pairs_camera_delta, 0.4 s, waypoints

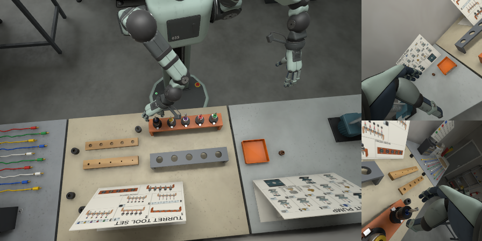R -120 -15 952, 0 34 94, -97 22 -8, 55, tips 12 6 104, 20 73 105, 5 73 105, -8 34 55. L 417 -188 844, 0 34 94, -23 -92 33, 81, tips 13 10 103, 18 -89 104, 3 -89 105, -11 -90 102. Base. Camera 1087, 0 -34 -94

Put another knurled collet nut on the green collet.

R: position x=-52 y=+8 z=-20 rotation rx=-0.1 ry=-10.2 rz=-28.4 grip=+1 thumb thumb_x=+0 thumb_y=+0 thumb_z=+0 index index_x=-1 index_y=+0 index_z=+0 middle middle_x=+0 middle_y=+0 middle_z=+0 ring ring_x=+0 ring_y=+0 ring_z=+0 | L: position x=+0 y=+1 z=+0 rotation rx=+0.0 ry=+0.1 rz=+0.0 | base forward=+0 left=+0 turn_left=+0.0
